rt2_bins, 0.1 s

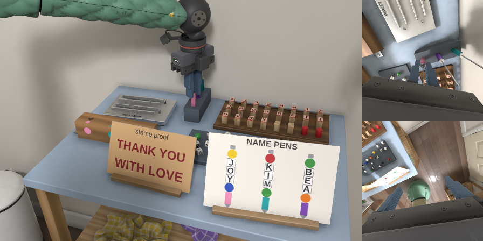R 717 -256 327, 0 0 -100, 0 -100 0, 110. L 908 260 86, 0 0 -100, 96 -29 0, 16. Camera 154 -184 553, 71 46 -54, 52 -85 -3

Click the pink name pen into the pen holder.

0 128 128 128 128 128 128 0 128 128 128 128 128 128 255
